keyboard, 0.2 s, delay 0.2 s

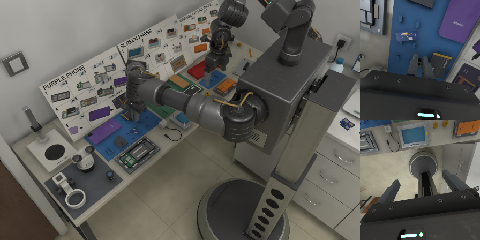R 150 814 963, 0 100 0, 62 0 78, 110. L -218 1106 985, -9 99 -10, -76 0 65, 11. Base. Camera 1967, 0 75 66, 100 0 0

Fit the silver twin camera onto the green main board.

L> a8 r4 s38 e1 x5
